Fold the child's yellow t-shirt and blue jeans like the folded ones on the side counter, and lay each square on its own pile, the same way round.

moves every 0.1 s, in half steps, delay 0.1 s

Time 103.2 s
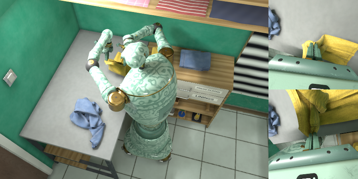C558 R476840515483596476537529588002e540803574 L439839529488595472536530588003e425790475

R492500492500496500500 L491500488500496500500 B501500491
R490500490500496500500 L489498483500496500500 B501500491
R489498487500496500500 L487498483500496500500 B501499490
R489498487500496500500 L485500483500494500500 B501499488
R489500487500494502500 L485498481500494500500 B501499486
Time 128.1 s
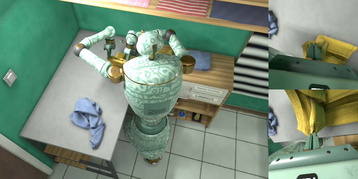C558 R482847531479592467535539585002e565803554 L443847543485592463535540585003e404787510

R520526547486500505500e530536501 L520526547486500505500
R518530541486500505500e526532501 L520532541488500505500
R516536537486500505500 L516538535488500507500
R514540535486500505500 L514538535486500507500
R515540533486500507500 L515540533486502505500
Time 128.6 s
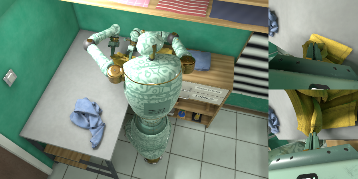C558 R486857542474585454532552579002e572812554 L448856555480584450531554578003e419792525

R513542527488500507500 L513544527488502505500
R509546522488500505500 L509548520490500506500
R507548518488500505500 L507548518490500506500
R505546516490500506500 L507546516490500506500
R506528510494500502500 L506528508494500504500
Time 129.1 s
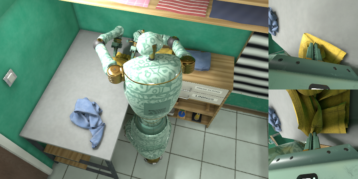C558 R489869548469577444529563572002e572820551 L451869561476577441529564571003e434802533

R502510502498500500500
R500500498
hold
L500500500
hold
